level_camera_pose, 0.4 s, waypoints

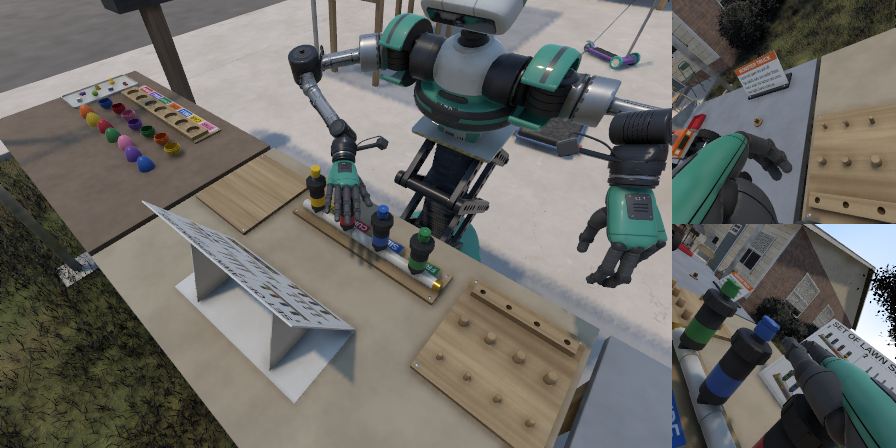R 16 607 588, -1 87 -49, 1 -49 -87, 30, tips 56 104 74, 27 143 97, 5 153 102, -18 145 98, -40 123 85. L 418 480 341, 0 100 0, 12 0 99, 51, tips 15 -14 124, 24 -79 125, 7 -79 126, -10 -40 66, -21 -39 59. Base. Camera 699, -3 73 68, 100 3 0
R504652397499587451501451413030t500500500i500500500m500500500r500500500l500500500 L605620335500600500512500599051t500500500i500500500m500500500r500500500l500500500 B500500500

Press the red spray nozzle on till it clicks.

R504656397500587451500451413029i500500501 L604620335500600500512500599051i500499500
